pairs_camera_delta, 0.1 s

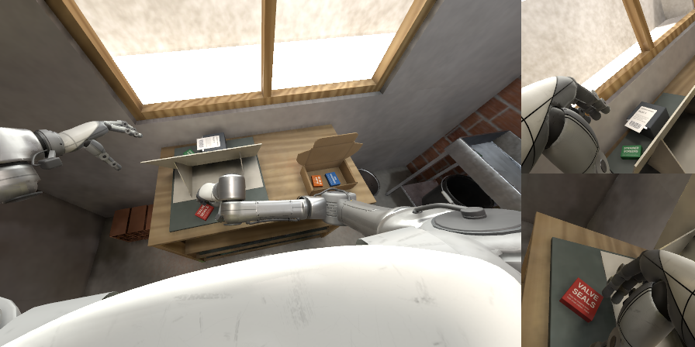R -189 125 695, 0 52 86, -93 -32 20, 59, tips 12 13 134, 25 89 135, 7 89 136, -11 90 132. L -416 -73 542, 24 34 91, -27 92 -28, 100, tips 9 7 134, 25 -109 136, 6 -109 135, -11 -110 132. Base. Head -11 58. Camera 1536, 0 -53 -85

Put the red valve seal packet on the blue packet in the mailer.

R: position x=-50 y=+6 z=-2 rotation rx=-0.8 ry=+1.3 rz=+2.8 grip=+1 thumb thumb_x=+0 thumb_y=+0 thumb_z=+0 index index_x=+0 index_y=+0 index_z=+0 middle middle_x=+0 middle_y=+0 middle_z=+0 | L: position x=+0 y=+0 z=+0 rotation rx=+0.0 ry=+0.1 rz=+0.0 grip=-1 thumb thumb_x=+0 thumb_y=+0 thumb_z=+0 middle middle_x=+0 middle_y=-1 middle_z=+0 ring ring_x=+0 ring_y=+0 ring_z=+0 | base forward=+0 left=+0 turn_left=+0.0
